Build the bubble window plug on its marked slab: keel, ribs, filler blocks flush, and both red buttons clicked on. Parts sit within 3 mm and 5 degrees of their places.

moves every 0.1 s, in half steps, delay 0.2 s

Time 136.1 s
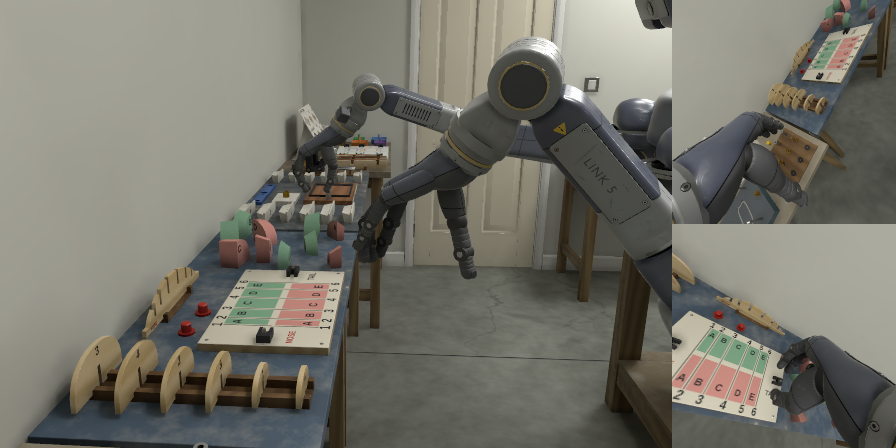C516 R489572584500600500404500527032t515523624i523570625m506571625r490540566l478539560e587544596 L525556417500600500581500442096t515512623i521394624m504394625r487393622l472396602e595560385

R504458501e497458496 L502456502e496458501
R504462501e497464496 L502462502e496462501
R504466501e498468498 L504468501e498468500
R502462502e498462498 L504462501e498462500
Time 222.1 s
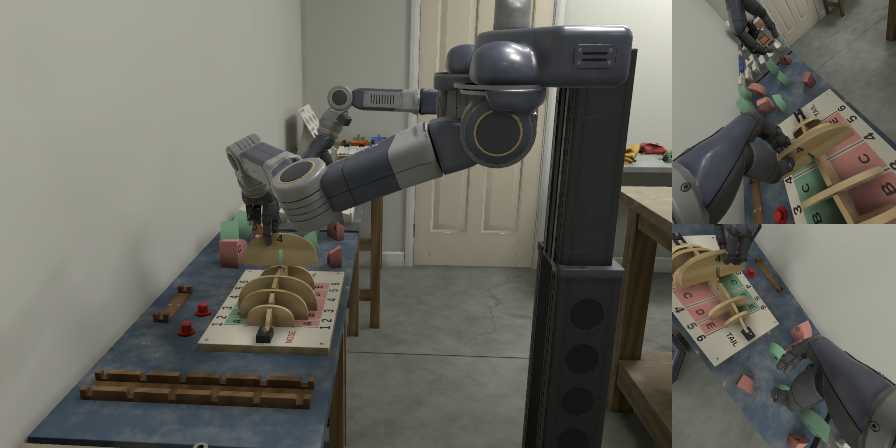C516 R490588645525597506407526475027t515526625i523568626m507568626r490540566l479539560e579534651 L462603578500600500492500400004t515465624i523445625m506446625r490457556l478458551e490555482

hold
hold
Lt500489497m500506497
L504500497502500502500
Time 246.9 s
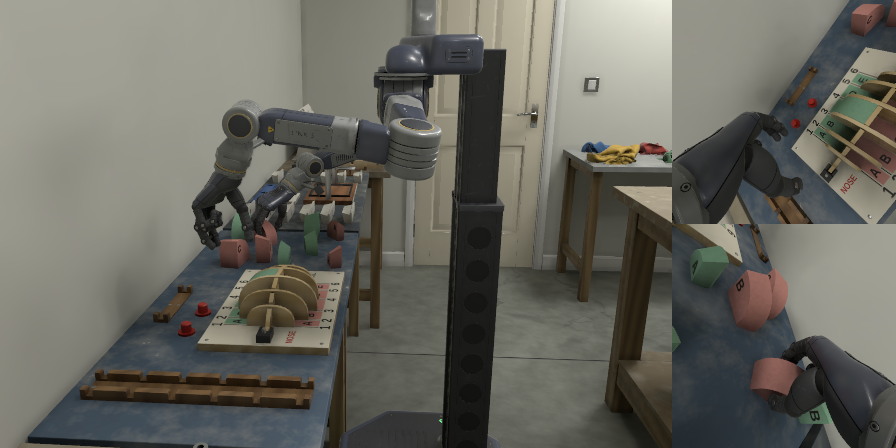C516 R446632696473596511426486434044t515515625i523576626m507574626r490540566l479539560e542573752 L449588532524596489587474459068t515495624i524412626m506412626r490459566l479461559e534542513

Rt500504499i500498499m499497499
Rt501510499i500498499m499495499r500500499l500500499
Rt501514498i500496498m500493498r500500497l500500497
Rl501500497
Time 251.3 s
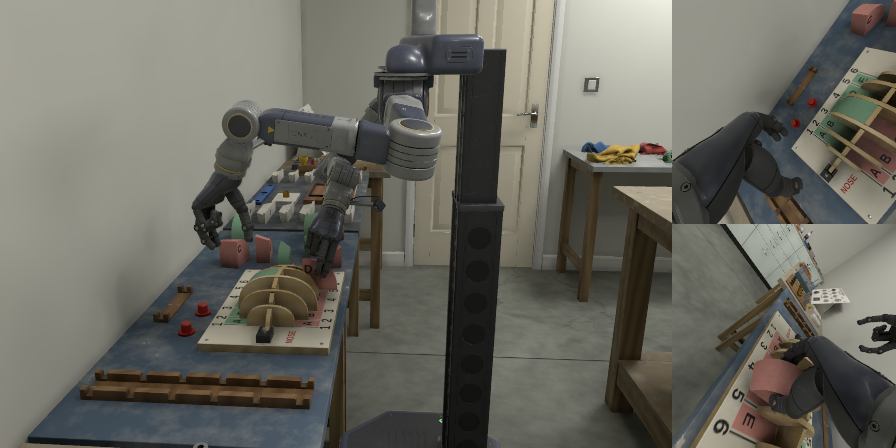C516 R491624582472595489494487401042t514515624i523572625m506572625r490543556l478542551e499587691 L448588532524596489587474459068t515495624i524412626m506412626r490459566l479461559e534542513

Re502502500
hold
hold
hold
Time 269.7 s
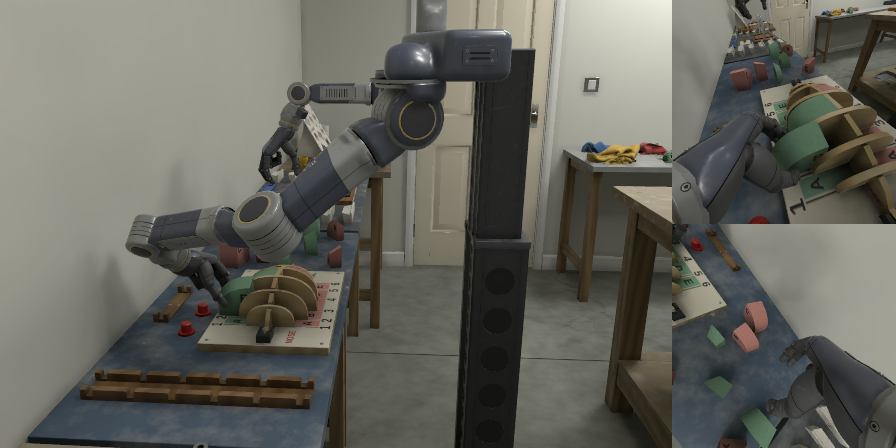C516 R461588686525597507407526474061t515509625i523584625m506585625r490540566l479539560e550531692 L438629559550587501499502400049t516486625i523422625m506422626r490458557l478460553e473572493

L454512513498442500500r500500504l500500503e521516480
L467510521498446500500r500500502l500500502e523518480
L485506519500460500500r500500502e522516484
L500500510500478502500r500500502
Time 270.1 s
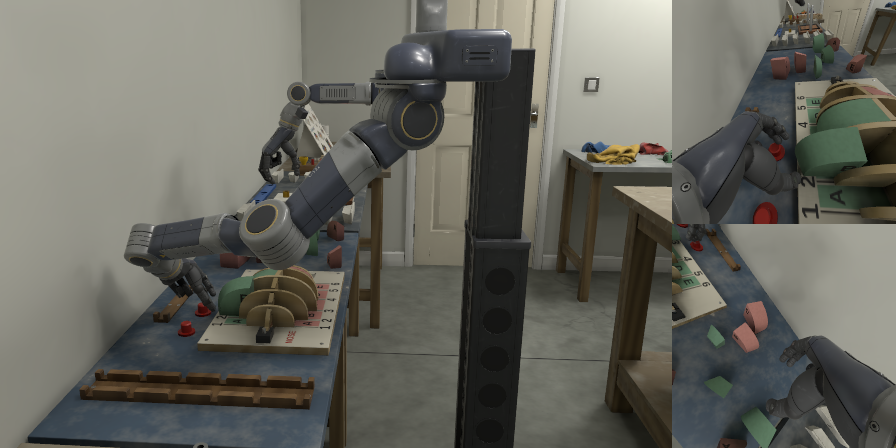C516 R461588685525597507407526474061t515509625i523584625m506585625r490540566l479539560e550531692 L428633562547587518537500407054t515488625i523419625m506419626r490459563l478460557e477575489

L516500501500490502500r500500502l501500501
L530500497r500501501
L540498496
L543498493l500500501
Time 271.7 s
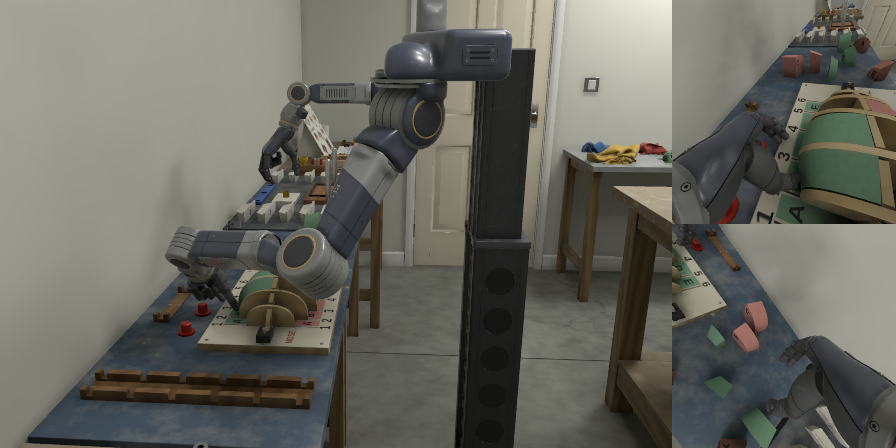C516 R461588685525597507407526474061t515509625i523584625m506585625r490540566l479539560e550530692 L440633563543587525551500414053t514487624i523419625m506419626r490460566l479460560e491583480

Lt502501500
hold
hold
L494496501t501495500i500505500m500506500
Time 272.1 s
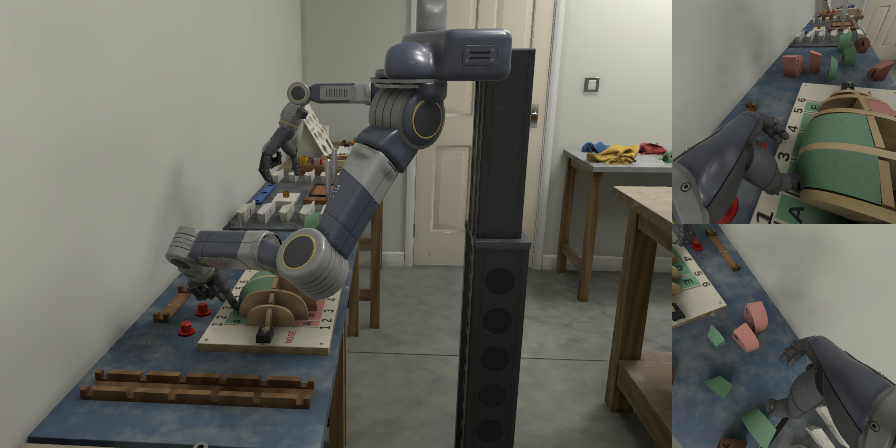C516 R461588685525597507407526474061t515509625i523584625m506585625r490540566l479539560e550530692 L440633563543587525551500414053t514487624i523419625m506419626r490460566l479460560e491583480

L486488502e482486501
L486466504500498500500i500505500e481482495
L494448511500494500500t500497500i500502500m500502499e488484490
L510440537502484502500t500493499i500504499m500504498r500499498l500500498e499494492
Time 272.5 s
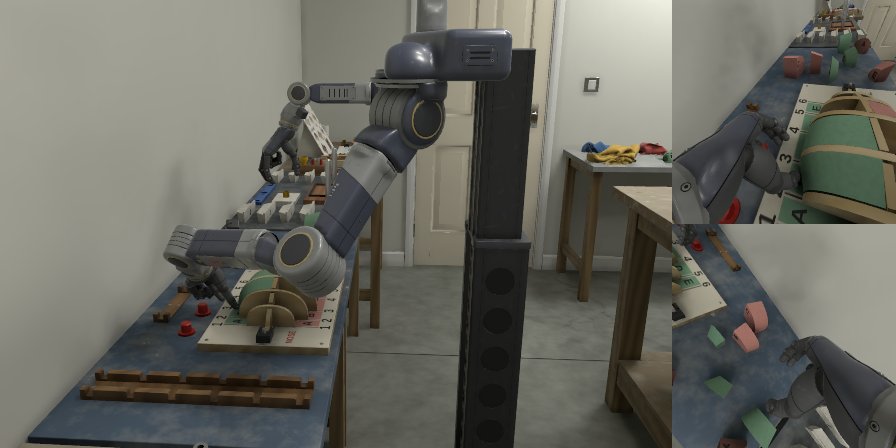C516 R462588686525597507407526474061t515509625i523584625m506585625r490540566l479539560e550530692 L438631563543587525551500414044t515483624i523424626m506424626r490460566l479460560e489581480

L526446565502474502500t500499500i501500500m500501500r499500500l500501500e506504497
L537466591503464504500t500501500i500499500m500499500r500500501e510516513
L542486609505458503500m500498501e511526531
L544496612505456503500
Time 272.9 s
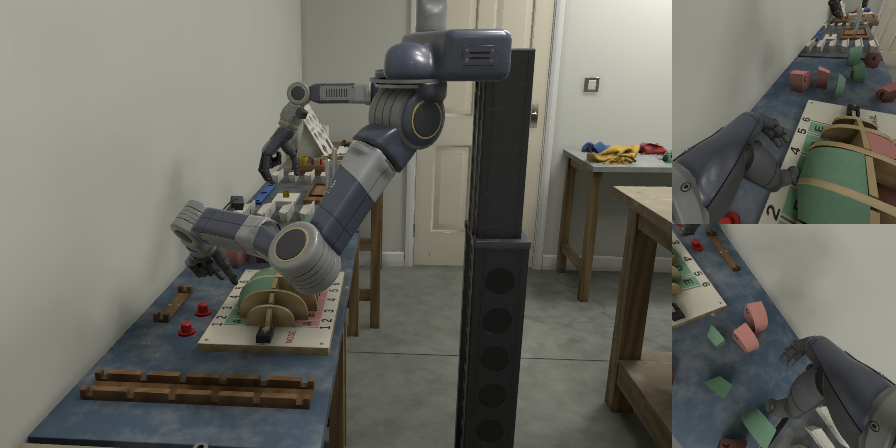C516 R461588685525597507407526474061t515509625i523584625m506585625r490540566l479539560e550530692 L442620577536587534566502425039t515480624i524426625m506426625r490460565l478461559e489581480

L544498612505456503500
L544500611505456503500
L543502609505456505500
L541504607503456506500e515528605
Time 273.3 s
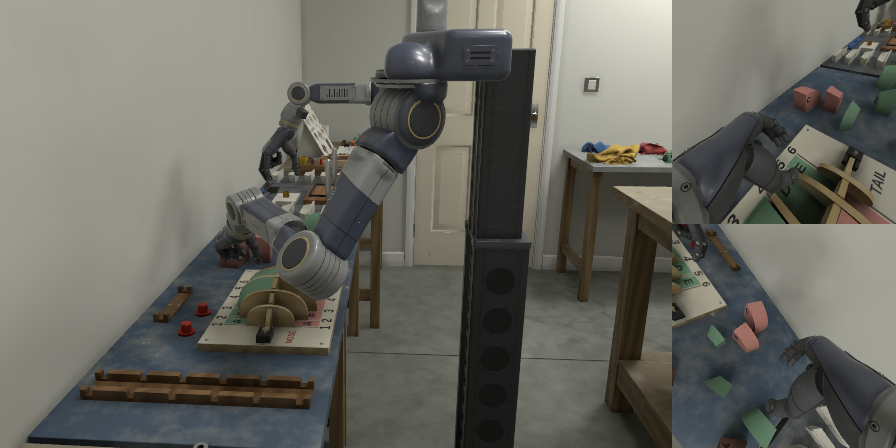C516 R461588686525597507407526474061t515509625i523584625m506585625r490540566l479539560e550530692 L449619600523587544584505446041t515481624i523425625m506425625r490460566l479461560e493590494

L541506605501458504500e488504605
L539506605501458504500e478486615
L539504605501456506500e480474629
L534500588503464506500
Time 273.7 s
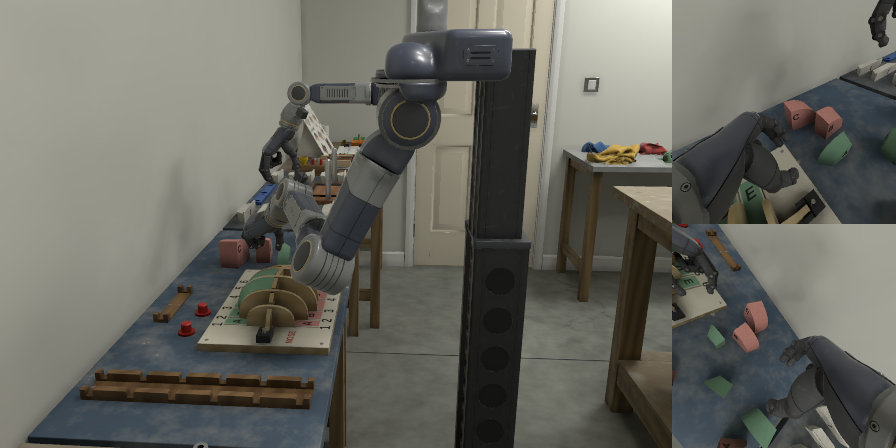C516 R462588686525597507407526474061t515509625i523584625m506585625r490540566l479539560e550530692 L458620624506586550596508474041t515481624i523425625m506425625r490460566l479461560e492592518

L525498557503476504500
L515498528502488502500
L506498509
L502498500500498500500
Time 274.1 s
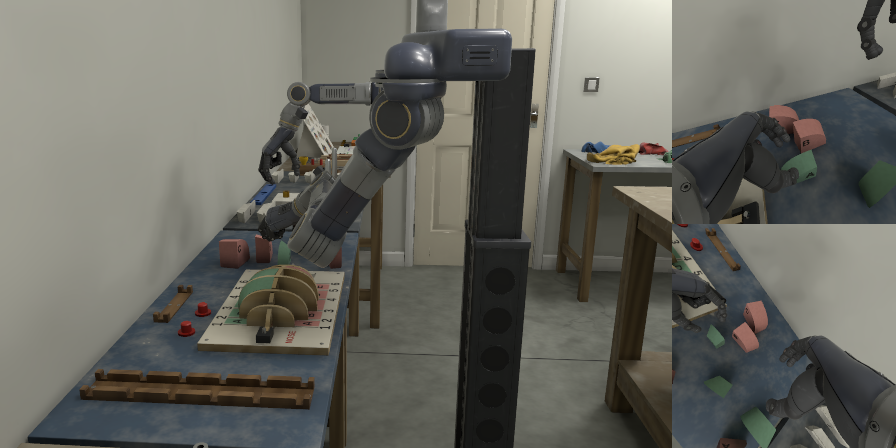C516 R462588686525597507407526474061t515509625i523584625m506585625r490540566l479539560e550530692 L464620642491586551599512497041t515481624i523425625m506425625r490460566l479461560e491588536

L502500498
hold
hold
hold
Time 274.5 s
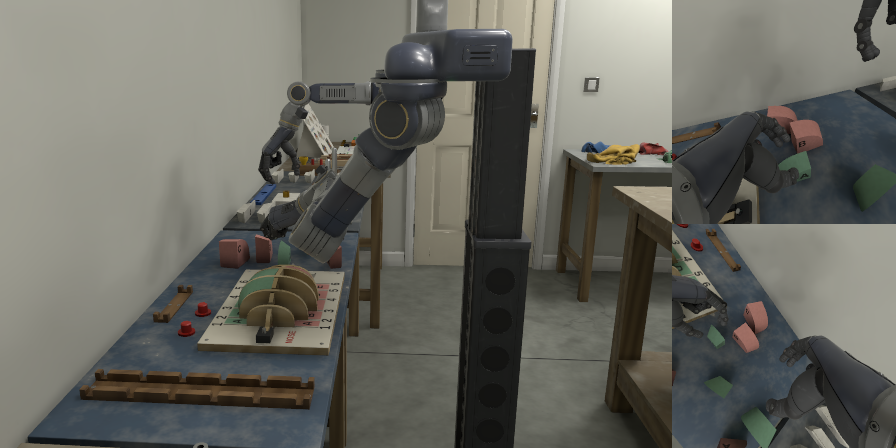C516 R461588685525597507407526474061t515509625i523584625m506585625r490540566l479539560e550530692 L463620642491586551599512498041t515481624i523425625m506425625r490460566l479461560e491587537

L502506498
L502518498
L502536498
L502548498500498500500
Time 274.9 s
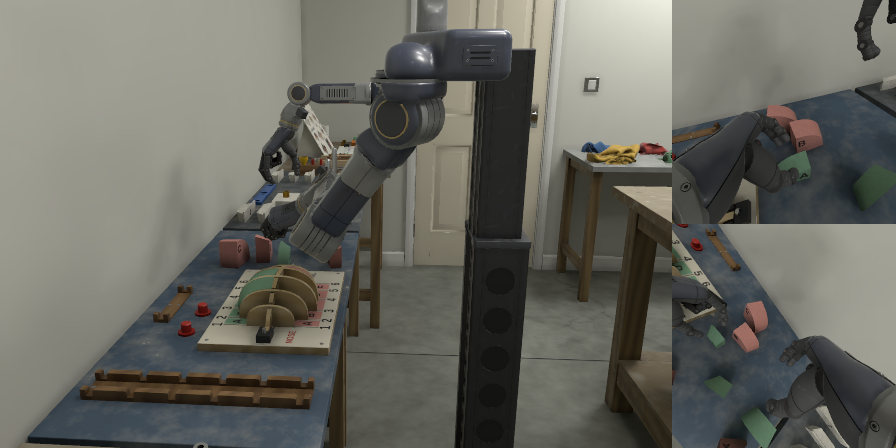C516 R461588686525597507407526474061t515509625i523584625m506585625r490540566l479539560e550530692 L463621642491586551599512498041t515481624i523425625m506425625r490460566l479461560e492588537

L502554498
L502550498
L502538498
L502524498e499496506
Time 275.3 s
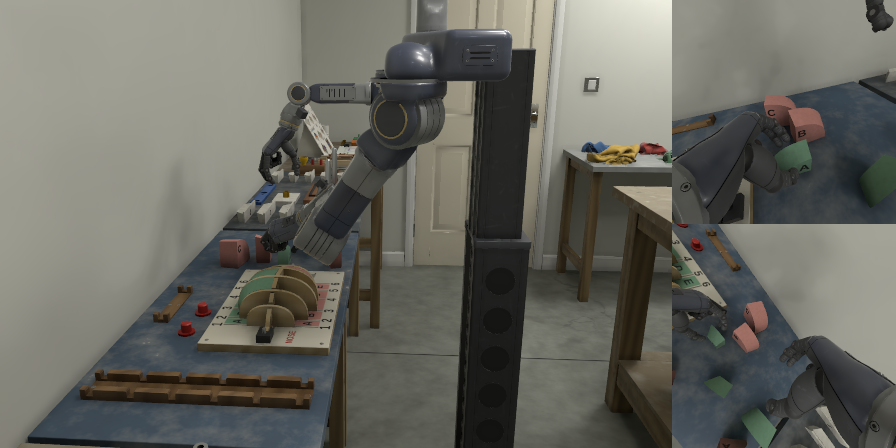C516 R461588686525597507407526474061t515509625i523584625m506585625r490540566l479539560e550530692 L463632642490586551599512499041t515481624i523425625m506425625r490460566l479461560e494589537

L502510498
hold
hold
hold
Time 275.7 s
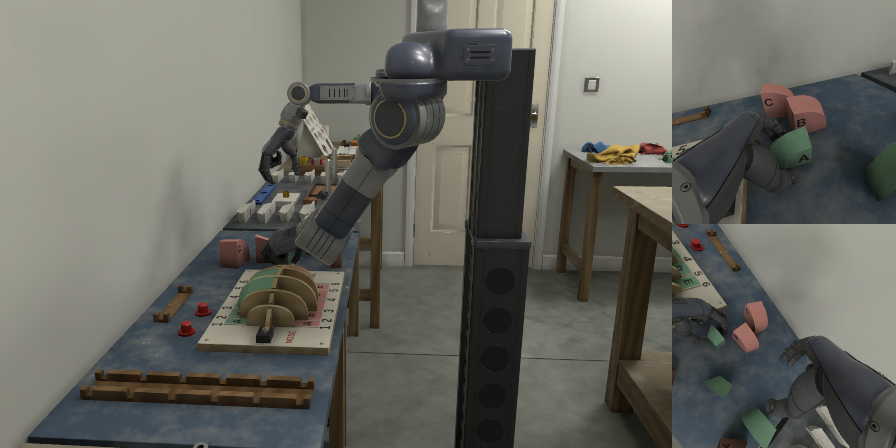C516 R461588686525597507407526474061t515509625i523584625m506585625r490540566l479539560e550530692 L463637642490586551599512499041t515481624i523425625m506425625r490460566l479461560e494589537

hold
Lt500495500i500505500m500505500
hold
Lt500495500i500505500m500505500
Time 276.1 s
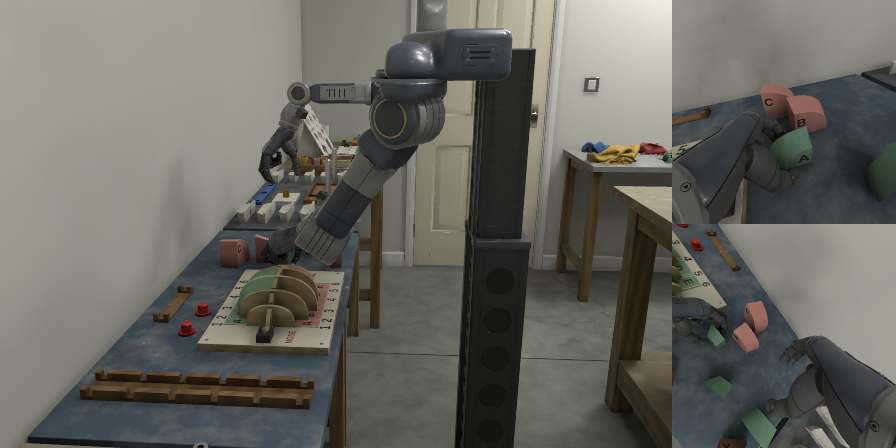C516 R461588686525597507407526474061t515509625i523584625m506585625r490540566l479539560e550530692 L463637642490586551599512499040t515480624i523426625m506426625r490460566l479461560e494589537

Lt500496500i500505500m500505500
Lt500497500i500505500m500505500
Lt500497500i500505500m500505500
Lt500496500i500505500m500505500
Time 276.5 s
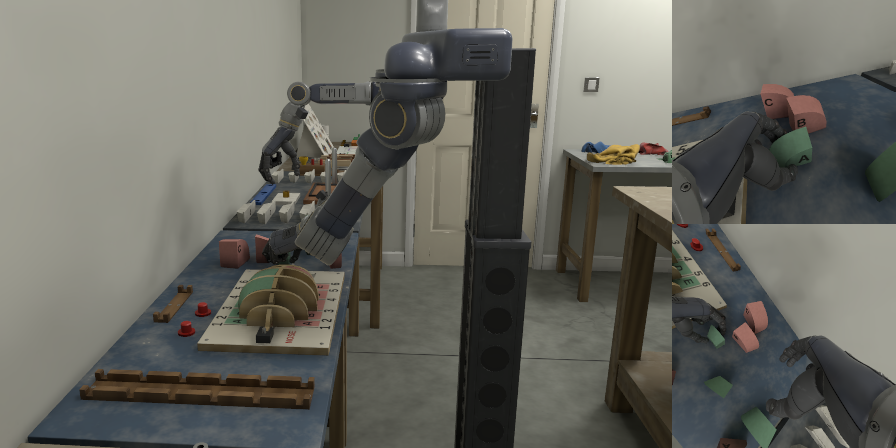C516 R461588686525597507407526474061t515509625i523584625m506585625r490540566l479539560e550530692 L463637642490586551599512499027t515475624i523433625m506433625r490460566l479461560e494589537

Lt500496500i500505500m500505500
Lt499500500i500501500m500501500
Lt500496499i500502499m500502499r500500499
L502500498t501491498i499503499m500504498r500500497l501499498
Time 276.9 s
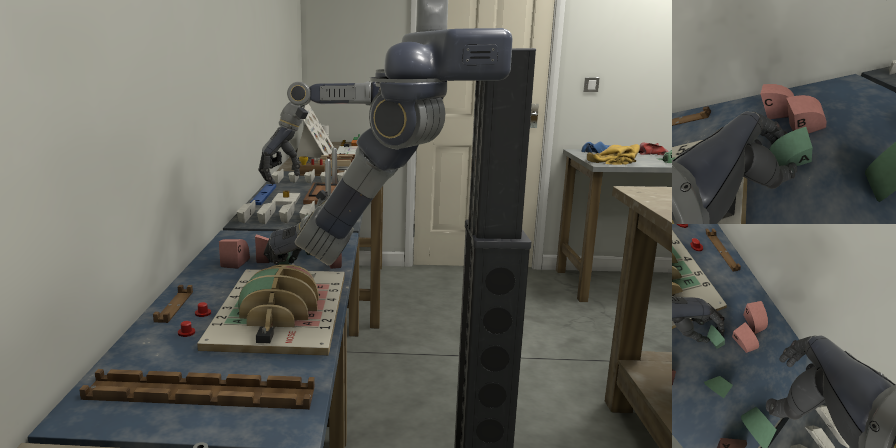C516 R461588685525597507407526474061t515509625i523584625m506585625r490540566l479539560e550530692 L463637642490586551599512499022t515474625i524436626m506436626r490460566l479461560e494589537

Lt501488497i499505499m500505498
L498492490500502500500r500500497l501499497
L496480476500506500500t501488497i500506498m499506498r500500497
L491460453500516500500l500500498
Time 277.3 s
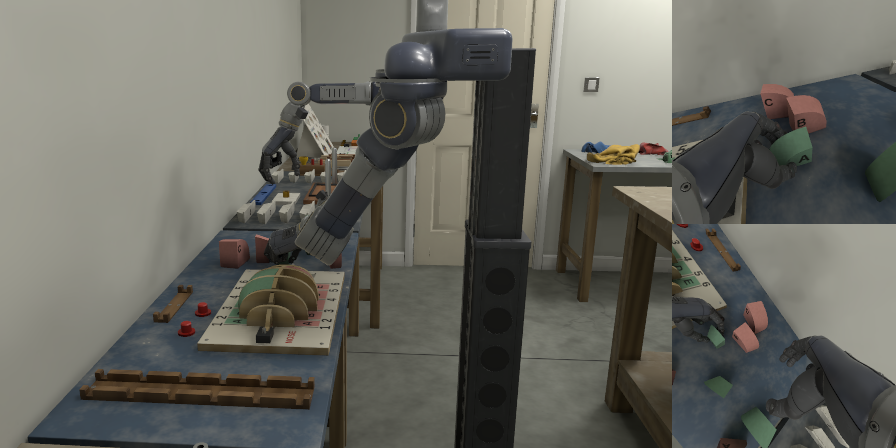C516 R461588686525597507407526474061t515509625i523584625m506585625r490540566l479539560e550530692 L463636641491586551599512498021t515472624i523436626m507437625r490460563l479460557e494589536

L486436425500526500500r500500497l500500498
L483426404500532500500l500500498
L481430396500536500500r500500497l500499498e542530394
L479444394500538500500e546520406
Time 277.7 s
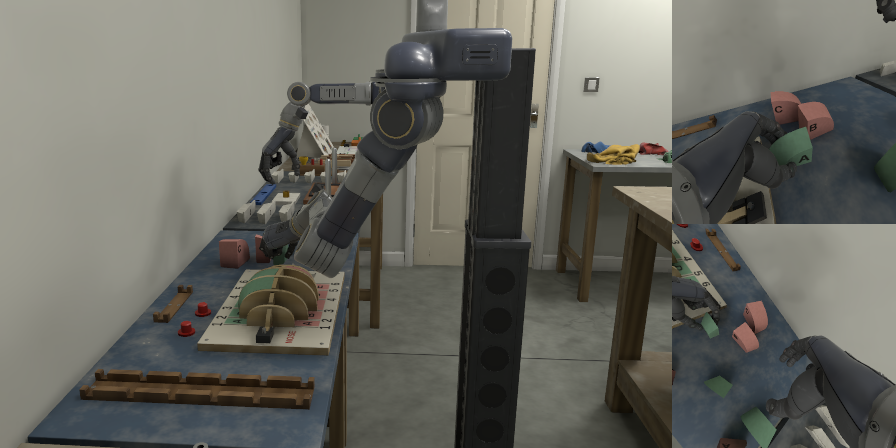C516 R461588686525597507407526474061t515509625i523584625m506585625r490540566l479539560e550530692 L461627630498586551598511485020t515472624i524437625m506437625r491460560l479460555e496595517

L482462398500538502500r499499498l500499498e535508413
L482476400500538502500e517494414
L479482394500540500500e498478409
L478482388500540498500i499506499m500506498r500499499l500499498e480460402
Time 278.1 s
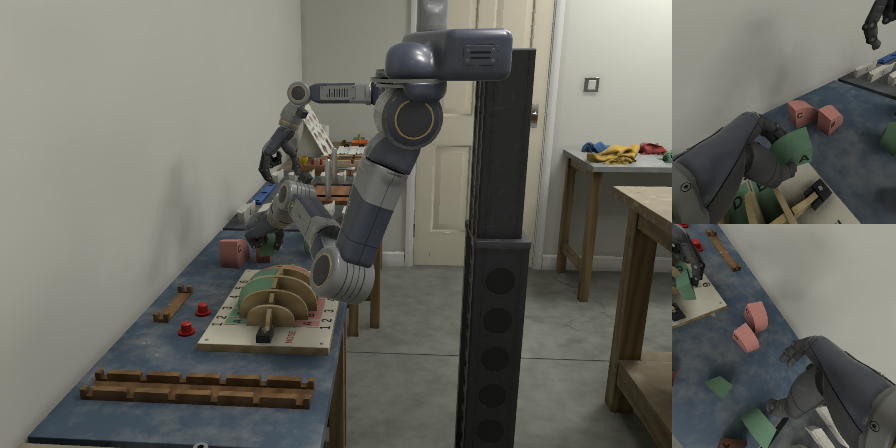C516 R462588685525597507407526474061t515509625i523584625m506585625r490540566l479539560e550530692 L457616607511586550590513459020t515472624i524437625m506437625r490459558l479459553e505597498

L478484386500540498500
L478484386500542498500
L478484386500542498500r500499499
L478486388500540498500
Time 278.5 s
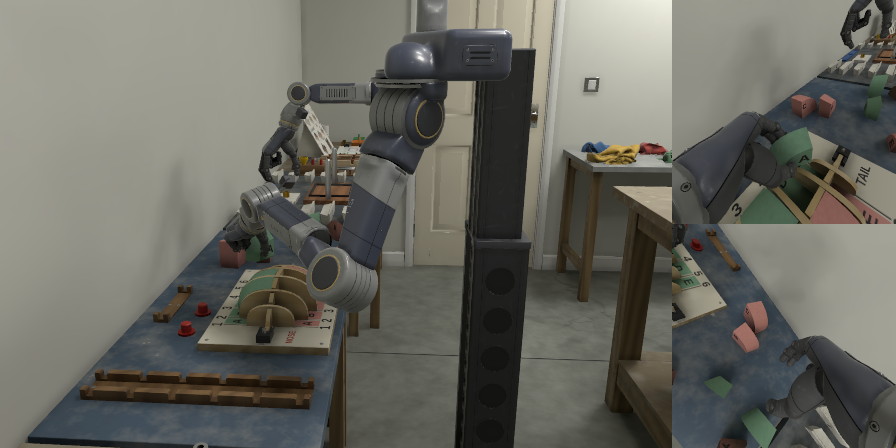C516 R461588685525597507407526474061t515509625i523584625m506585625r490540566l479539560e550530692 L452612584525586545574513434020t515472624i524437626m506437625r490458557l478458551e501588477

L478496388500540498500
L479506392500540500500
L480518402500536500500
L483524418500530498500
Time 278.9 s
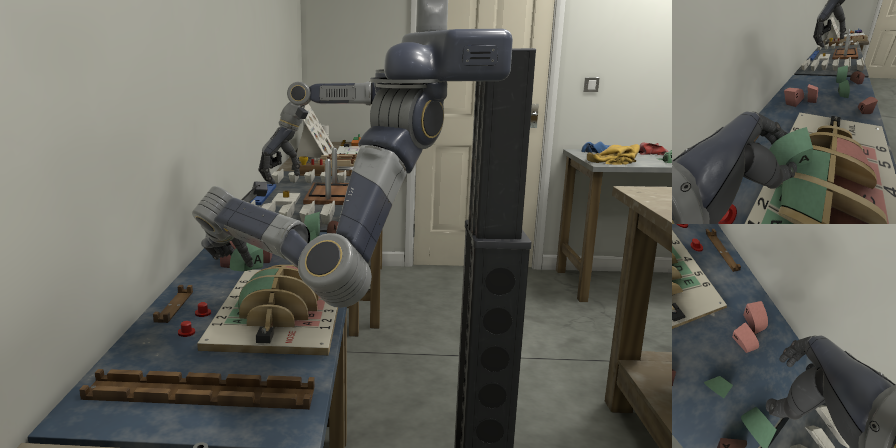C516 R461588685525597507407526474061t515509625i523584625m506585625r490540566l479539560e550530692 L448610559537586535551513415020t515472624i524437626m506437625r490458556l478458551e500581469

L490520447500520498500e481482495
L496514472500510500500
L500508488498504500500
hold
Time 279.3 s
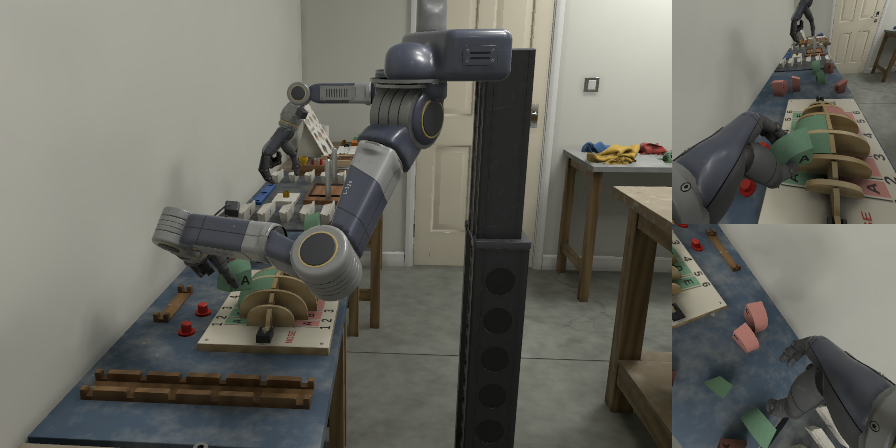C516 R461588685525597507407526474061t515509625i523584625m506585625r490540566l479539560e550530692 L445615544544585528535513407020t515472624i524437626m506437625r490458556l478458550e497578468

L502500498
hold
hold
L502502498500502498500
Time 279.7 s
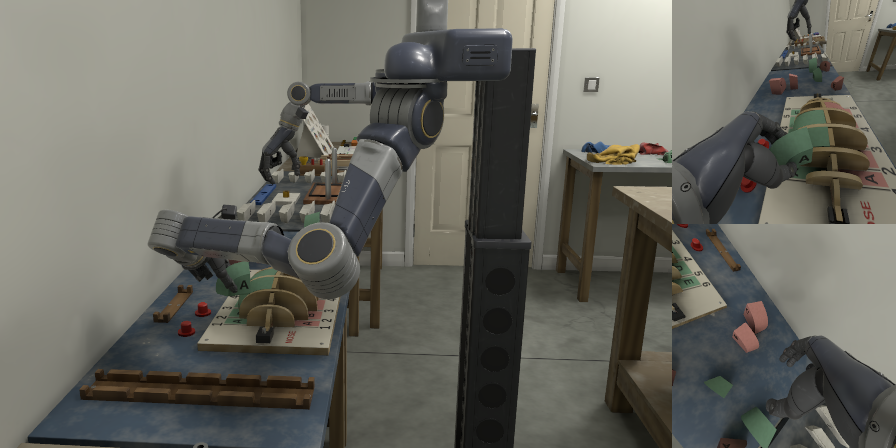C516 R462588685525597507407526474061t515509625i523584625m506585625r490540566l479539560e550530692 L445616543544586527534512407020t515472624i524437626m506437625r490458556l478458550e496577468

L502506500498504498500
L502512502497504496500
L502520502497504496500
L502530502
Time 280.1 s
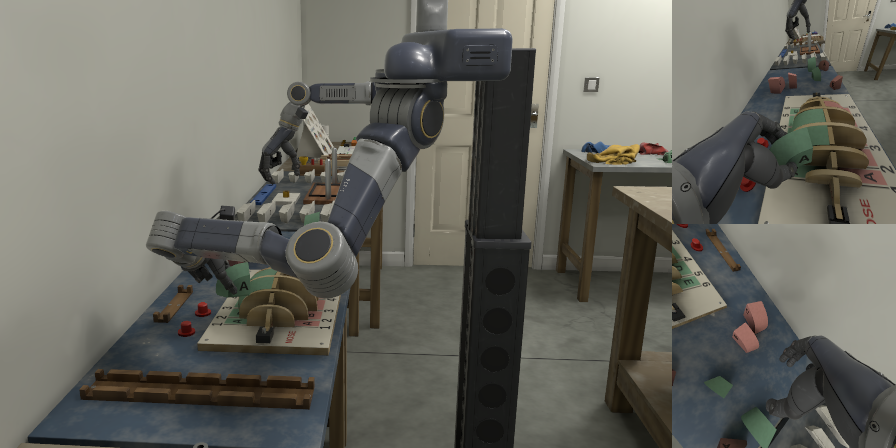C516 R461588685525597507407526474061t515509625i523584625m506585625r490540566l479539560e550530692 L445617544546585525532510406020t515472624i524437626m506437625r490458556l478458550e495577469

L502536502
L502538502
L502536500
L502534498
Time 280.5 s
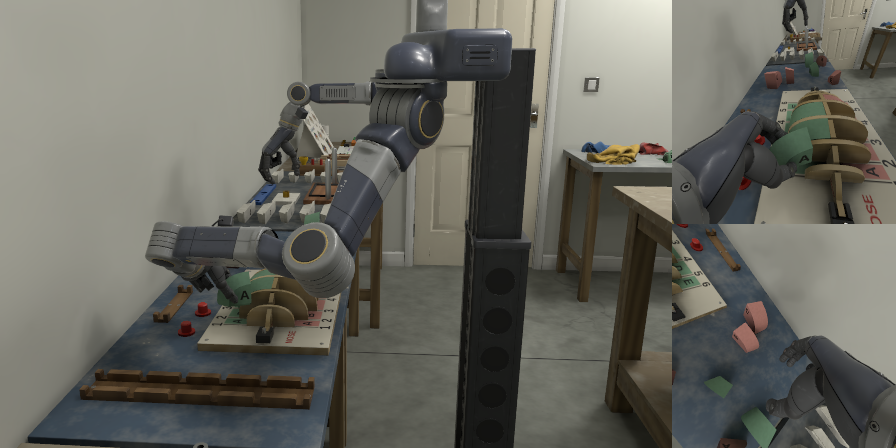C516 R461588685525597507407526474061t515509625i523584625m506585625r490540566l479539560e550530692 L445625544547585524531510405020t515472624i524437626m506437625r490458556l478458550e494579471

L502532498e497504507
L502526498e497502505
L502516498e499502504
hold
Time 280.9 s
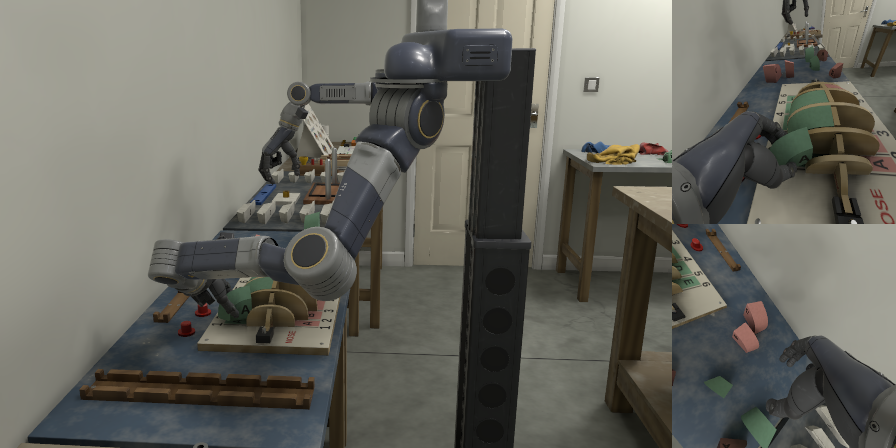C516 R461588685525597507407526474061t515509625i523584625m506585625r490540566l479539560e550531692 L445631544547585524531510405020t515472624i524437626m506437625r490458556l478458550e494581473

L502502498
hold
hold
L502500498t500494499i499503499m500503499
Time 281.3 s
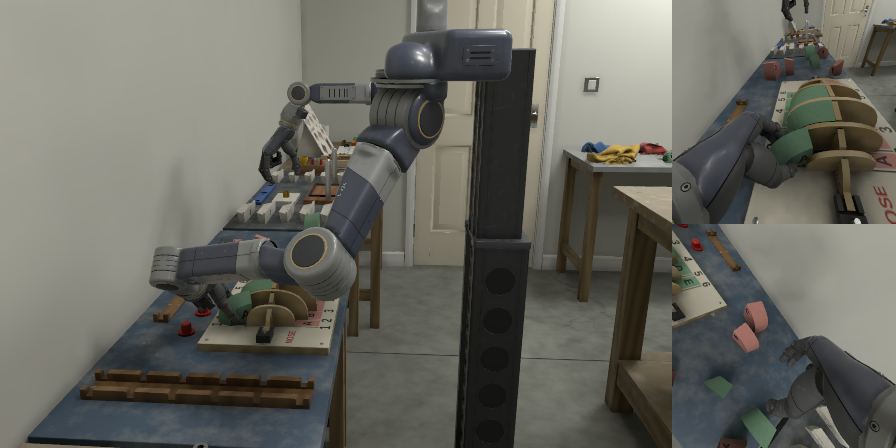C516 R462588685525597507407526474061t515509625i523584625m506585625r490540566l479539560e550530692 L445633544547585524531510405020t516472624i524437626m506437625r490458556l478458550e495581473

Lt499500500i499500500m500501500
Lt500501500i500498500m500498500
L502500498t500503500i500497500m500497500
Lt500503500i501496500m500496500
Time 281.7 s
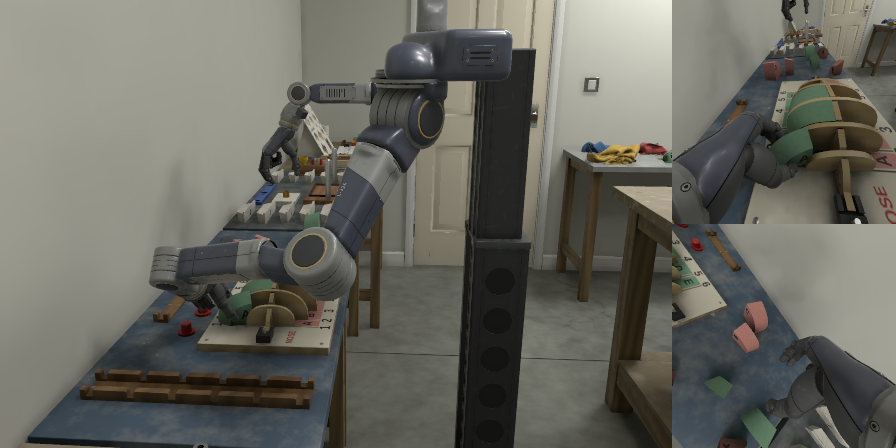C516 R461588685525597507407526474061t515509625i523584625m506585625r490540566l479539560e550530692 L445633544547585524531510405022t515474625i523436626m506437626r490458556l478458550e494581473

L500496498500498500500t500507500i500491500m500491500r500501502l500501501
L494490499502494502500t500505500i500492500r500503503l501502505
L486482498502490502500r500501506l500501504
L475474498502484502500r500501504l501502504
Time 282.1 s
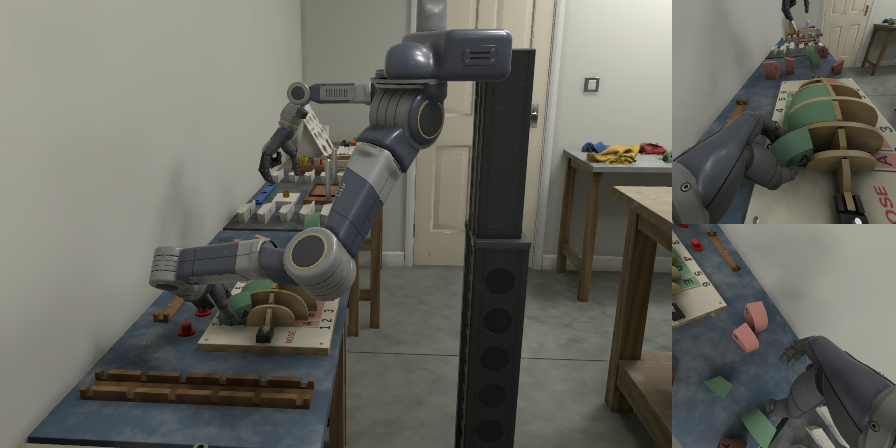C516 R461588685525597507407526474061t515509625i523584625m506585625r490540566l479539560e550530692 L445632544547585524532510406034t515479625i524429626m506430626r490458557l478459551e495581473

L465474497501478504500r500500503l500501504
L463496498501474504500r500500502l501501504
L467520499502474502500r500500502l500500503
L478530499500480502500r500500502
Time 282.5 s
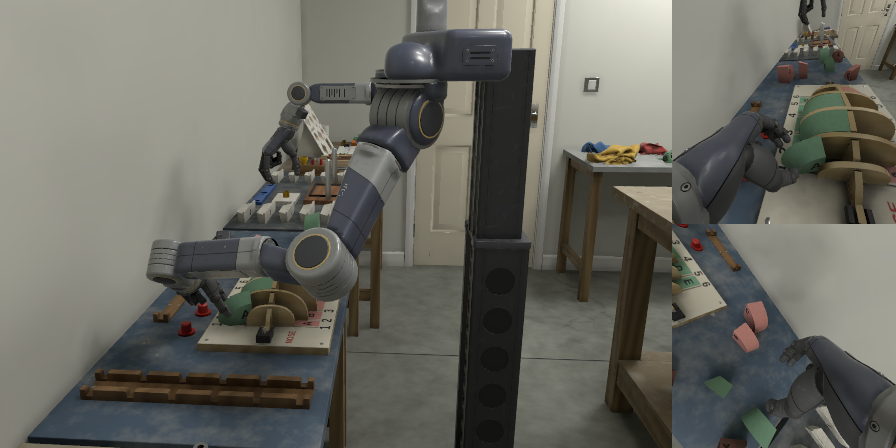C516 R461588685525597507407526474061t515509625i523584625m506585625r490540566l479539560e550530692 L437628544540586532546512412039t515481625i524426626m506426626r490460563l479461558e496581472

L486526502500486502500r500500502l500500501e501506506
L499512508r500500502
L510502515500498500500
L520500521
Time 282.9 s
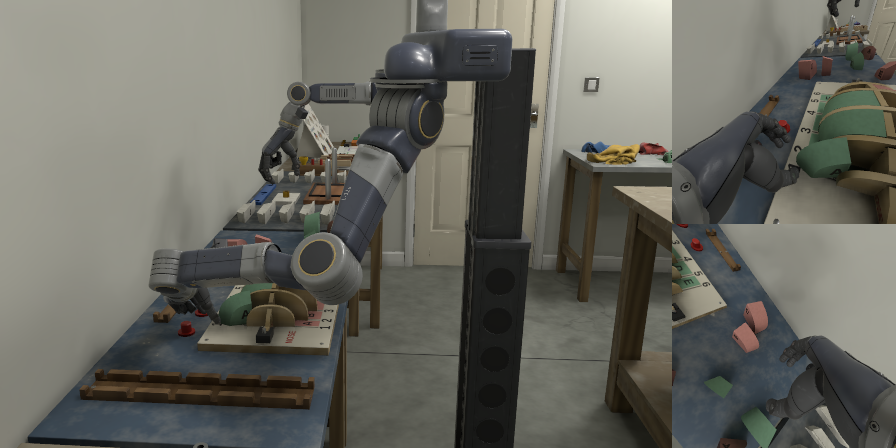C516 R461588685525597507407526474061t515509625i523584625m506585625r490540566l479539560e550530692 L433634545536586537556512418040t515481625i524426626m506426626r490460565l478461559e497583474

L524498523
L531498515
L534500509
L535500503
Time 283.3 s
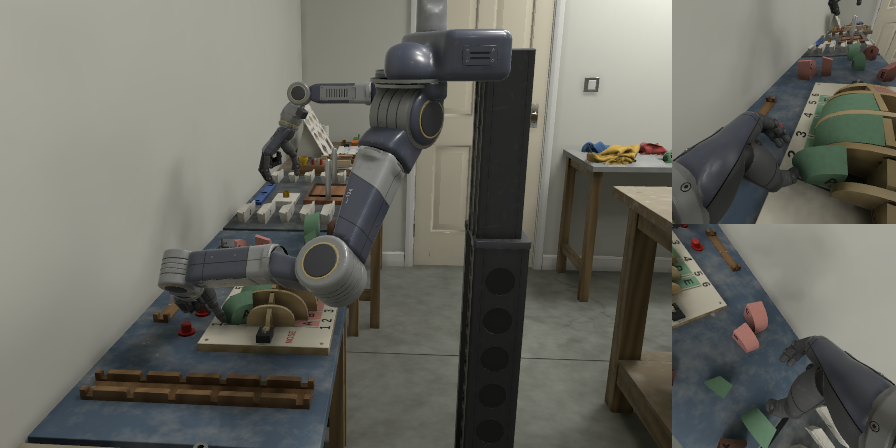C516 R461588685525597507407526474061t515509625i523584625m506585625r490540566l479539560e550530692 L437633550536586537556512418040t515481625i524426626m506426626r490460566l479461559e501585474

L534498497
L526498496
L516500498
L508500499
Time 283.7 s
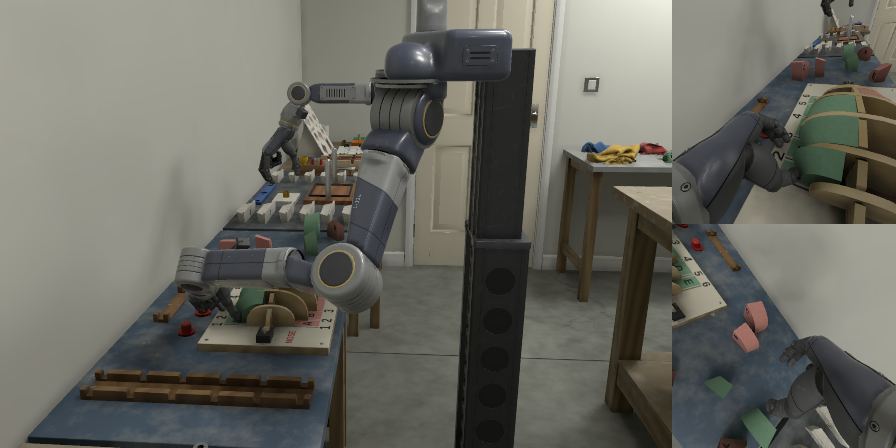C516 R462588685525597507407526474061t515509625i523584625m506585625r490540566l479539560e550530692 L444634550535586537556512418040t515481625i524426626m506426626r490460566l479461559e507587473

hold
hold
R504502501498490500500i500501500m500501500 L497496496
R509506505496478501500 L491492491
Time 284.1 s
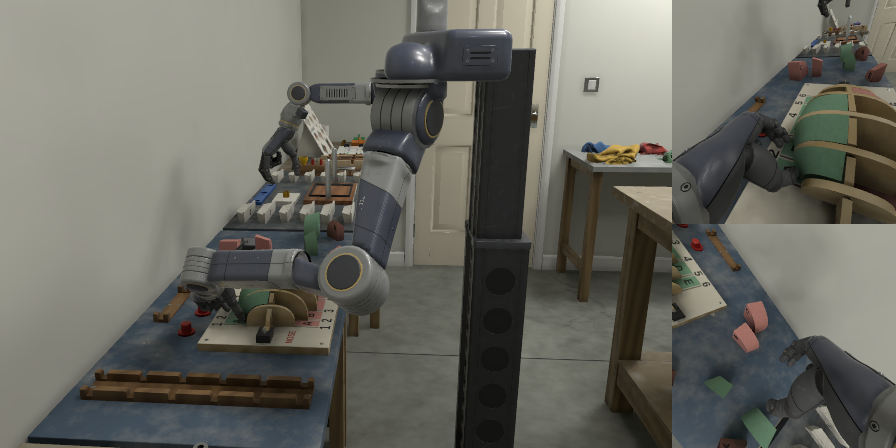C516 R461588685525597507407526474061t515509625i523584625m506585625r490540566l479539560e550530692 L445634550536586537556512418040t515481625i524426626m506426626r490460566l479461559e508588473

R511512508492462501500 L488476476496496501500e491482481
R514518514490446500500 L487454457490492504500
R517524516488436498500 L493428432486490504500
R517524518485432496500e454518501 L503412415485488504500
